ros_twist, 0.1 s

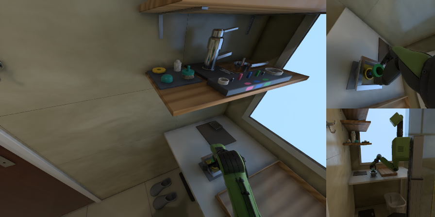R 411 -276 114, -2 -31 -95, 100 -6 0, 27, tips 15 17 125, 15 74 125, 6 44 63, -10 43 56. Base. Camera 135 1 681, 78 1 -63, 1 -100 0

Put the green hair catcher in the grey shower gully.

twist: {linear: {x: 0.000, y: 0.000, z: 0.000}, angular: {x: 0.00, y: 0.00, z: 0.00}}
gripper: {position: 0.011}
thumb: {thumb_x: 0.000, thumb_y: 0.000, thumb_z: 0.000}
index: {index_x: 0.000, index_y: 0.000, index_z: 0.000}
middle: {middle_x: 0.000, middle_y: 0.000, middle_z: 0.000}
ring: {ring_x: 0.000, ring_y: 0.000, ring_z: 0.000}
cmd_vel: {linear: {x: 0.000, y: 0.000}, angular: {z: 0.00}}
